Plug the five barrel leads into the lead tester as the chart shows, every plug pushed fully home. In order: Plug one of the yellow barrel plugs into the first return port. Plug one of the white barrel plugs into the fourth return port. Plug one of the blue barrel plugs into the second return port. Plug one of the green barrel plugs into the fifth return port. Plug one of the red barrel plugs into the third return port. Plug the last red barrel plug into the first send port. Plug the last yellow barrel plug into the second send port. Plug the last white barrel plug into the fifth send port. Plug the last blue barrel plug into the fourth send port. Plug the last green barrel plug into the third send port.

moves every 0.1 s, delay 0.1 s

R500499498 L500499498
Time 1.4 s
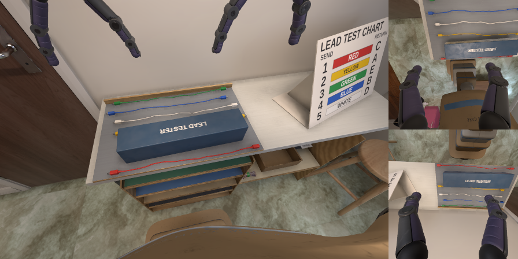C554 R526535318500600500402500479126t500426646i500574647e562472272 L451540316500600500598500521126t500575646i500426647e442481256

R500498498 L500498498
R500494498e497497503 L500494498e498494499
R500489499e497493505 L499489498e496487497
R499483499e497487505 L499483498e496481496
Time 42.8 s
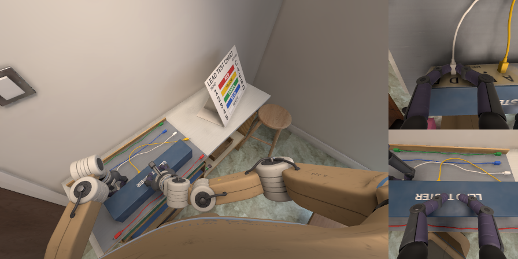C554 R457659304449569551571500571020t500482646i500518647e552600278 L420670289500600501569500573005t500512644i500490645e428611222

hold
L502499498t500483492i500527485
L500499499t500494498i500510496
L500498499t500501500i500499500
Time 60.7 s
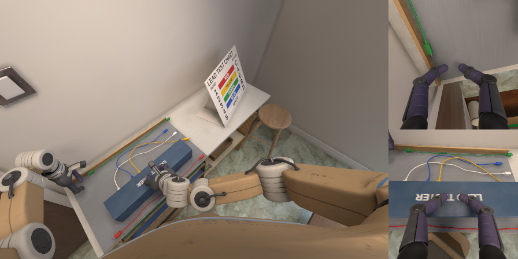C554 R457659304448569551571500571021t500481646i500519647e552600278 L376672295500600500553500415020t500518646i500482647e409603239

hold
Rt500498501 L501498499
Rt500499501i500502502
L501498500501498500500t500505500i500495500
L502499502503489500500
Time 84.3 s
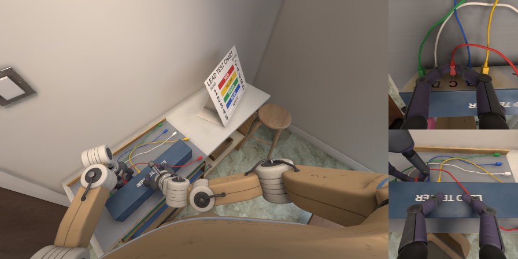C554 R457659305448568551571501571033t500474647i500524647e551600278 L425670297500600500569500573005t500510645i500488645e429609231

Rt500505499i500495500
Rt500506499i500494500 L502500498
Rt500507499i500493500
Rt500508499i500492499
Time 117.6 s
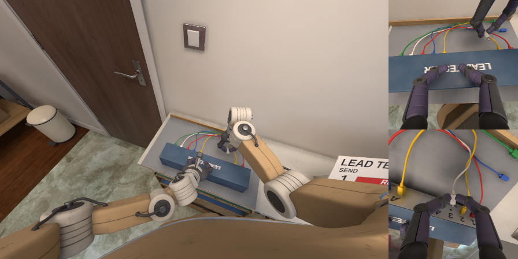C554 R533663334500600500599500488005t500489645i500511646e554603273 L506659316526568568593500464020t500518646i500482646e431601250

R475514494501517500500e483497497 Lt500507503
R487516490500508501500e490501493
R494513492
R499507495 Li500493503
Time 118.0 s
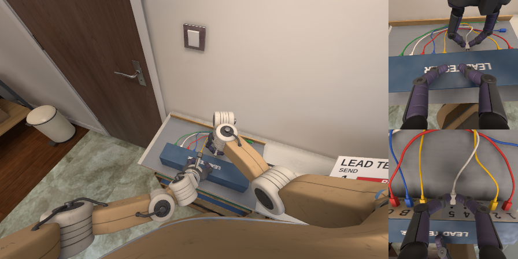C554 R524669332500600500594500467005t500489645i500511646e549603271 L506659316526568568593500464019t500518646i500482647e432601250

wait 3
Lt500508502
hold
R501499500
hold
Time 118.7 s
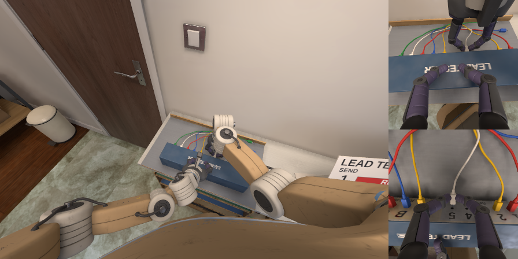C554 R523670331500600500594500467005t500489645i500511646e549603271 L506659316526568568593500464019t500518646i500482647e431601250

Lt500507502
R501499499
hold
R500499498
R498499497
R497499495
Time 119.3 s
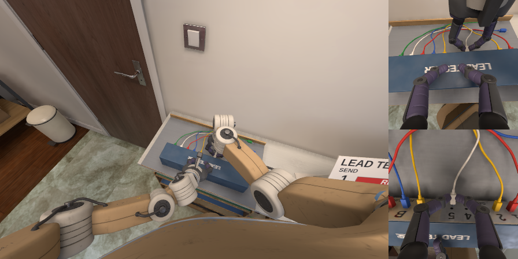C554 R523670331500600500594500467005t500489645i500511646e549603271 L506659316526568568593500464019t500518646i500482647e431601250

R497500492 Lt500507501i500492502
R498500493
hold
R500499497 Lt500506502
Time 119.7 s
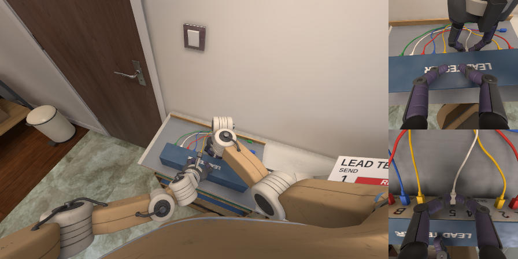C554 R522670329500600500594500467005t500489645i500511646e550604269 L506659316526568568593500464020t500519645i500482646e431601250

hold
L498508497
R499500496
R498500493i500464476
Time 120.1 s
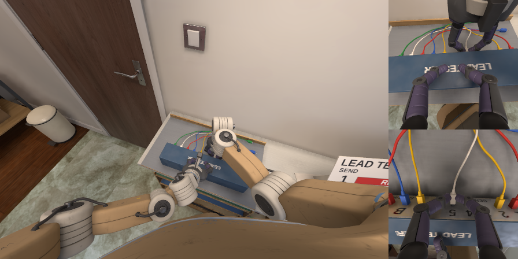C554 R522670329500600500594500467005t500489645i500511646e550604269 L506659316526568568593500464020t500519645i500482646e431601250

R498500491 Lt500505503
R497501490
R497502490
Li500492503
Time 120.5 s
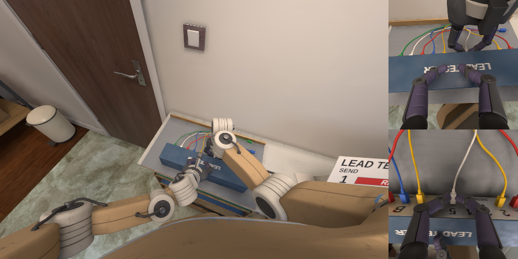C554 R522670327500600501594500467005t500489645i500510646e550604267 L506659315526569568593500464020t500517646i500481646e431601250

Li500493503
R499500494 Lt500507502
hold
Li500493503
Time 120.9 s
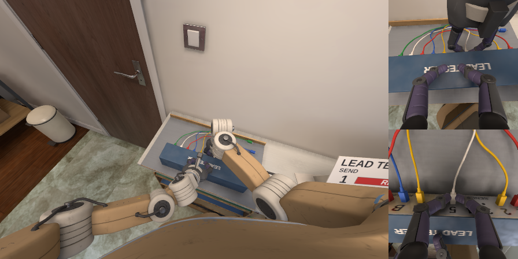C554 R522670327500600501594500467005t500489645i500510646e550605267 L506659315526569568593500464020t500518646i500481647e431601250

R499500495t500513494i500480490 Li500493503
R500499498t500499500i500499500 Lt500507502
Rt500498500i500502500 Li500493503
R500499499t500496500i500504500
R502493502i500504500
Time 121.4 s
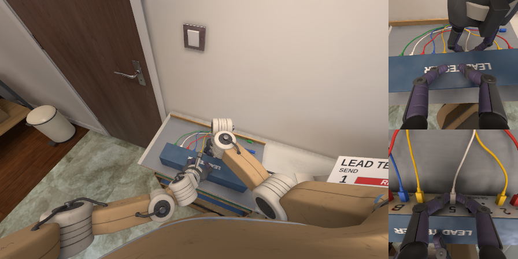C554 R522670327500600500594500467011t500485645i500513646e550604268 L506659316526568568593500464019t500518646i500482647e431601250

R506482508500498500500
R514479511500491500500t500499500i500503500
R526483511500480500500t500499500
R536489510500470500500t500498500i500502500
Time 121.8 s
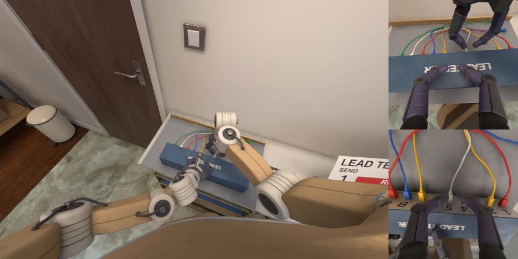C554 R527664331500600500598500480016t500483645i500516646e554604270 L506659316526568568593500464019t500518646i500482647e432601250

R541495508500465500500
R542498508500463500500
R542498507500463500500
R542498507500463499500 Lt500506502
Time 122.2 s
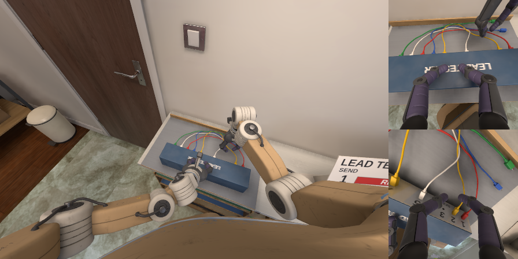C554 R544662335500600500595500531019t500482645i500518646e561606269 L506659316526568568593500464019t500518646i500482647e431601250

R543499507500462499500
R542504508500462500500
R539511509500463500500
R534517509501465500500
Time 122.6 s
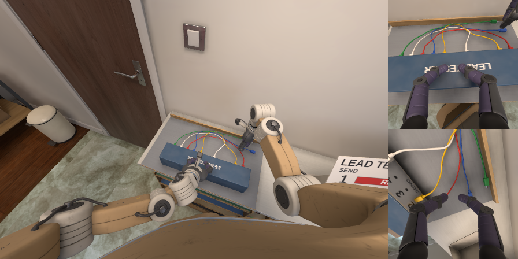C554 R561665339500600500565500576019t500482645i500518646e565605271 L506659316526568568593500464019t500518646i500482647e431601250

R530519508501468500500
R523517506500474500500
R515511504500482500500 Li500492502
R508505502501490500500
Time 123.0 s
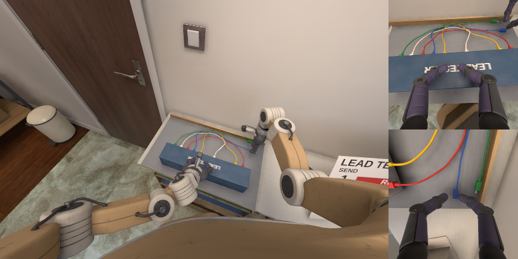C554 R571672342500600499533501594019t500482645i500518646e570604275 L506659316526568568593500464020t500518646i500482647e431601250

Lt500506502
hold
hold
hold
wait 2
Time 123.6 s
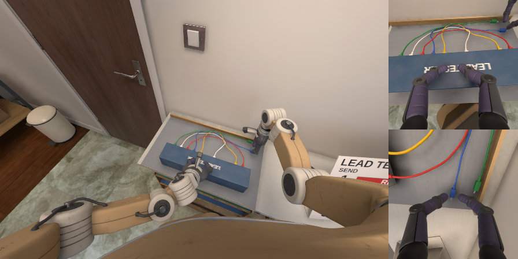C554 R572672342500600500530500595019t500482645i500518646e570604275 L506659316526568568593500464020t500518646i500481646e431601250

hold
R499499499
Lt500507502i500493503
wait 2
R500504499500506499500 Li500493503
R500509499500512499500
R501513499500513500500
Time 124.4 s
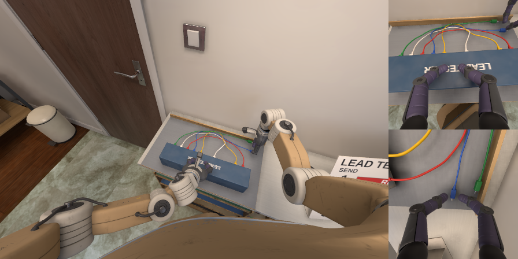C554 R572675342501600500538500593019t500482645i500518646e570603275 L506659316526568568593500464020t500518646i500482647e431601250

R500514499500509500500
R500511499
R500506500
hold
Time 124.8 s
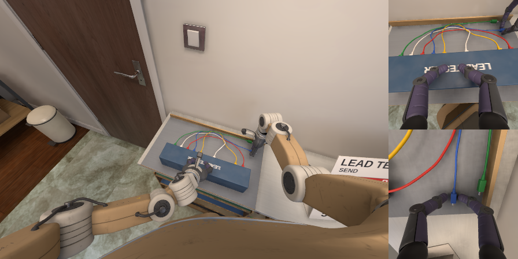C554 R572680342501600500545500589019t500482645i500517646e570603276 L506659316526568568593500464020t500518646i500482647e431601250

R499500499t500500501
hold
Rt500503499i500495498
Rt500504500i500496500
Ri500497501
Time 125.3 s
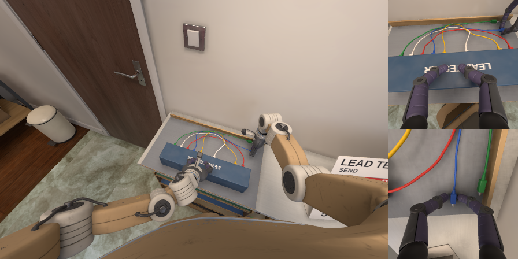C554 R572680342500600500545500589014t500484645i500514645e570603276 L506659316526568568593500464020t500518646i500482647e431601250

Rt500503501i500498502
Rt500504501i500496501
Rt500505500i500495500
Rt500503500i500494500
